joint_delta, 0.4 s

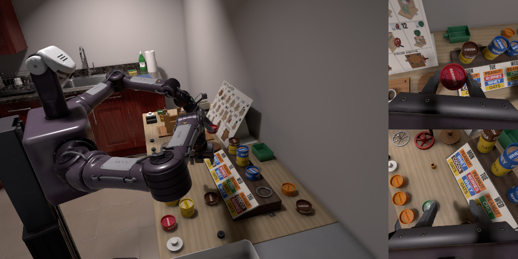R joints 110 56 -105 115 -56 7 -82, 516 -128 147, 30 40 -86, 81 -59 1, 71. L joints 108 32 -109 84 -46 -1 -64, 688 73 173, 55 -32 -77, -50 -86 0, 55. Torso joints 699. Base. Camera 112 -890 735, 40 80 -45, 88 -48 -7

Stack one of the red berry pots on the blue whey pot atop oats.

R500589473620511528383500 L489328519361477507546495 B500500500
